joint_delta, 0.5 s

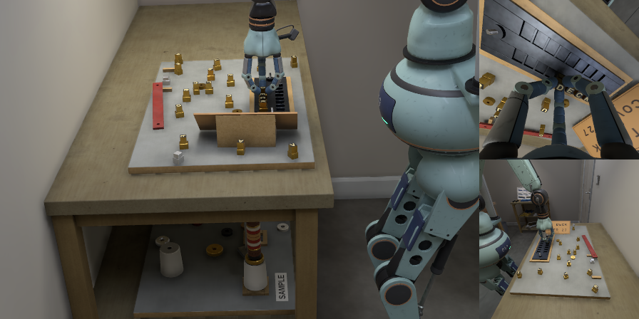R joints 0 25 125 0 24 -92, 392 1 62, 1 0 -100, -3 100 0, 11, tips 0 -11 146, 12 8 147, -13 8 147. Torso joints 316. Base. Camera 390 1538 722, 4 -87 -49, -100 -2 -4

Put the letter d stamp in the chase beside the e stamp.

R499507499500493501489t500502499i491497495m510498496 B500500500
